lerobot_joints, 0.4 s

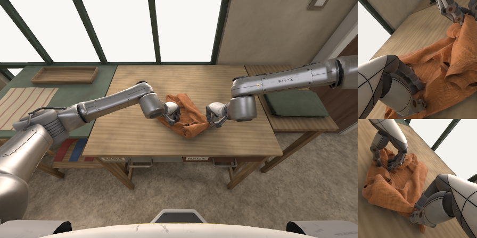R joints 79 58 -99 114 -141 43 -105, 549 -149 868, 0 1 -100, 91 42 0, 0, tips 17 42 136, 19 58 136, 8 56 137, -11 51 132. L joints 49 37 -60 96 -140 57 -145, 593 28 822, 0 -1 -100, -85 53 -1, 19, tips 16 -33 134, 25 -68 135, 6 -68 135, -11 -66 132. Torso joints 762. Base. Head 0 53. Camera 130 -1 1453, 60 0 -80, 0 -100 0
{"right_j1.pos": 78.7, "right_j2.pos": 58.4, "right_j3.pos": -99.3, "right_j4.pos": 113.9, "right_j5.pos": -141.3, "right_j6.pos": 42.8, "right_j7.pos": -105.4, "right_grip.pos": 0, "right_thumb_x.pos": 17.0, "right_thumb_y.pos": 42.0, "right_thumb_z.pos": 135.7, "right_index_x.pos": 19.3, "right_index_y.pos": 57.7, "right_index_z.pos": 135.9, "right_middle_x.pos": 8.3, "right_middle_y.pos": 56.4, "right_middle_z.pos": 137.1, "right_ring_x.pos": -10.9, "right_ring_y.pos": 50.8, "right_ring_z.pos": 131.6, "left_j1.pos": 49.0, "left_j2.pos": 37.2, "left_j3.pos": -59.7, "left_j4.pos": 95.7, "left_j5.pos": -140.0, "left_j6.pos": 57.2, "left_j7.pos": -144.6, "left_grip.pos": 18, "left_thumb_x.pos": 15.7, "left_thumb_y.pos": -32.8, "left_thumb_z.pos": 133.9, "left_index_x.pos": 24.9, "left_index_y.pos": -67.6, "left_index_z.pos": 135.4, "left_middle_x.pos": 6.4, "left_middle_y.pos": -67.8, "left_middle_z.pos": 134.8, "left_ring_x.pos": -11.5, "left_ring_y.pos": -66.4, "left_ring_z.pos": 131.6, "t1.pos": 762.4, "forward.pos": 0.0, "left.pos": 0.0, "turn_left.pos": 0.0, "pan.pos": 0.1, "tilt.pos": 52.7}

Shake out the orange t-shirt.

{"right_j1.pos": 78.7, "right_j2.pos": 58.4, "right_j3.pos": -99.3, "right_j4.pos": 113.9, "right_j5.pos": -141.2, "right_j6.pos": 42.8, "right_j7.pos": -105.4, "right_grip.pos": 0, "right_thumb_x.pos": 21.7, "right_thumb_y.pos": 77.4, "right_thumb_z.pos": 119.0, "right_index_x.pos": 21.3, "right_index_y.pos": 39.0, "right_index_z.pos": 127.9, "right_middle_x.pos": 5.9, "right_middle_y.pos": 43.1, "right_middle_z.pos": 130.0, "right_ring_x.pos": -10.9, "right_ring_y.pos": 50.8, "right_ring_z.pos": 131.6, "left_j1.pos": 49.0, "left_j2.pos": 37.2, "left_j3.pos": -59.7, "left_j4.pos": 95.5, "left_j5.pos": -139.9, "left_j6.pos": 57.2, "left_j7.pos": -144.6, "left_grip.pos": 7, "left_thumb_x.pos": 16.9, "left_thumb_y.pos": -37.3, "left_thumb_z.pos": 134.9, "left_index_x.pos": 25.0, "left_index_y.pos": -59.2, "left_index_z.pos": 135.6, "left_middle_x.pos": 6.3, "left_middle_y.pos": -61.3, "left_middle_z.pos": 135.9, "left_ring_x.pos": -11.5, "left_ring_y.pos": -56.7, "left_ring_z.pos": 131.7, "t1.pos": 762.4, "forward.pos": 0.0, "left.pos": 0.0, "turn_left.pos": 0.0, "pan.pos": 0.1, "tilt.pos": 52.7}
